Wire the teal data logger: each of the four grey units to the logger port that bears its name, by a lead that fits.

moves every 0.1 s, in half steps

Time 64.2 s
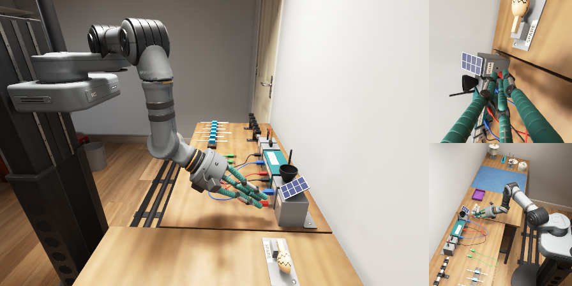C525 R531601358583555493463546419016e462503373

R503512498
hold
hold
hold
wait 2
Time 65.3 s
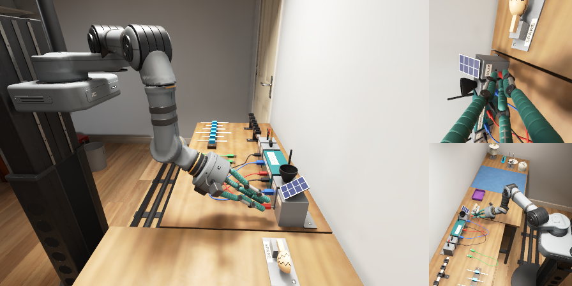C525 R532603358584554493462548421016e463505373

R512500500503504498500
R511500498
R510500501
R509500499
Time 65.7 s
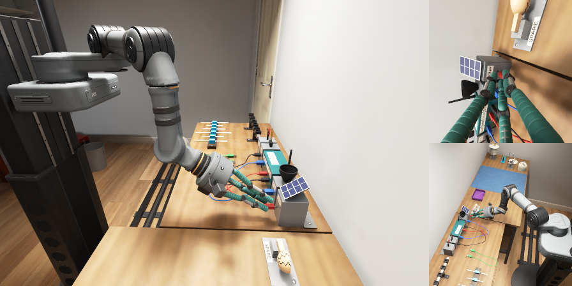C525 R535603358584554492461549422016e464506374

R511500498
R511498498
R511498498
hold
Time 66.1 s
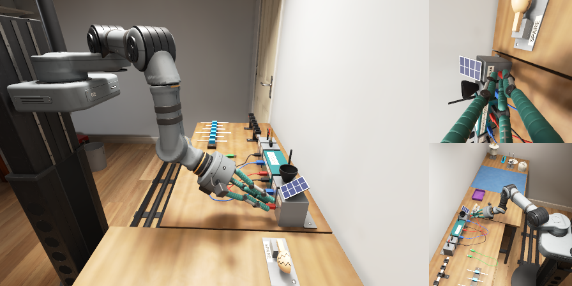C525 R535603358583555492461549422016e465506375

R510500497
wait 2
R515498498
R520498498
R522498498
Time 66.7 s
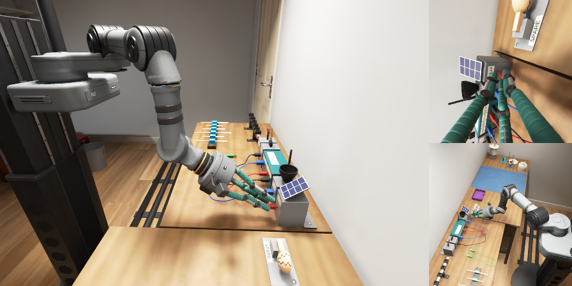C525 R536603358583555492460549423016e465505375

R527498498
R531496498
R536496498
hold
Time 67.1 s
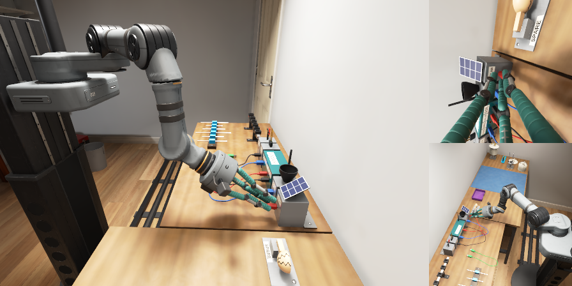C525 R537603358583556492460549423016e466505376

R527498498
R521500499
R516500500
R512502500
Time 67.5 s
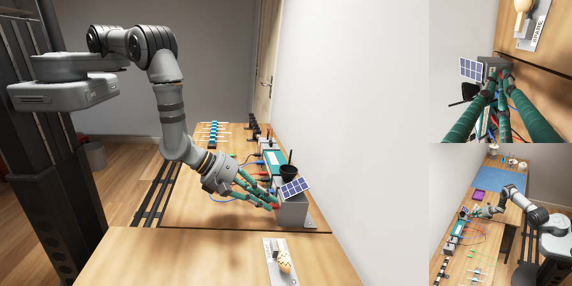C525 R537603358583555492460549423016e466505376

R506502499
R500504500
R496504500
hold
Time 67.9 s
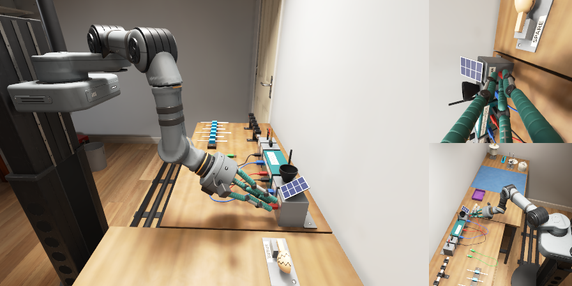C525 R537603358584553492462549422016e465506375

hold
R500500500500500500500
hold
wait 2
R500500500500500500510
